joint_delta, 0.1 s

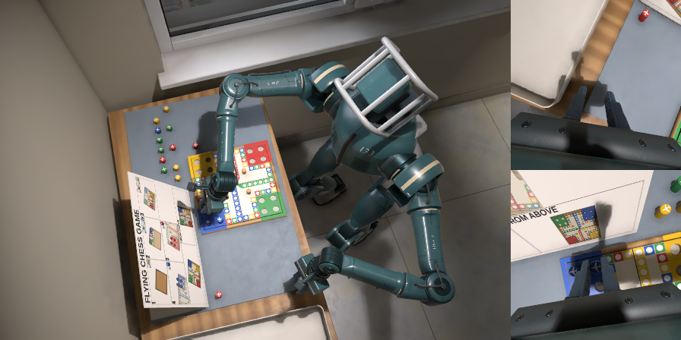R joints 106 27 -115 84 -100 71 84, 599 -172 71, 38 -18 -91, -41 -91 1, 18. L joints 88 58 -81 112 -105 78 45, 510 233 111, 42 -9 -90, -18 -98 1, 32. Torso joints 247. Base. Camera 734 369 1576, -22 -33 -92, -81 59 -2

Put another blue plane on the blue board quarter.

R486489498492492495524482 B500500500
